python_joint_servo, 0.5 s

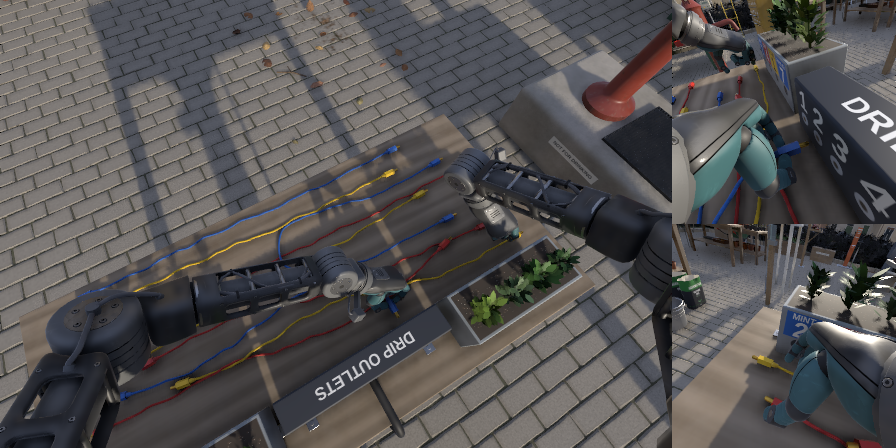R joints 58 48 -91 73 63 -102 -161, 455 -468 48, 14 -37 -92, -94 -34 0, 47, tips 15 4 124, 15 89 124, 6 43 74, -10 40 67. L joints 57 11 -103 84 79 -32 1, 318 -159 29, -36 -9 -93, -27 96 1, 3, tips 18 -33 106, 18 -59 108, 6 -45 62, -10 -43 56. Torso joints 453. Base. Camera 217 -11 793, 39 -8 -92, -19 -98 0
right.servo_j([1.017, 0.842, -1.586, 1.283, 1.096, -1.774, -2.805])
right.gripper.move(0.047)
right.move_thumb(0.015, 0.004, 0.124)
right.move_index(0.015, 0.089, 0.124)
right.move_middle(0.006, 0.043, 0.074)
right.move_ring(-0.010, 0.040, 0.067)
left.servo_j([0.987, 0.195, -1.794, 1.472, 1.381, -0.559, 0.026])
left.gripper.move(0.003)
left.move_thumb(0.018, -0.033, 0.106)
left.move_index(0.018, -0.059, 0.108)
left.move_middle(0.006, -0.045, 0.062)
left.move_ring(-0.010, -0.043, 0.056)
torso.move(0.453)
base.move(0.000, 0.000, 0.000)

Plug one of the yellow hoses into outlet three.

right.servo_j([1.015, 0.845, -1.587, 1.288, 1.096, -1.774, -2.803])
right.move_thumb(0.015, 0.004, 0.123)
right.move_ring(-0.010, 0.040, 0.066)
left.servo_j([0.973, 0.188, -1.812, 1.514, 1.286, -0.552, 0.130])
left.gripper.move(0.000)
left.move_thumb(0.018, -0.040, 0.102)
left.move_index(0.020, -0.051, 0.104)
left.move_middle(0.006, -0.045, 0.063)
left.move_ring(-0.010, -0.043, 0.055)
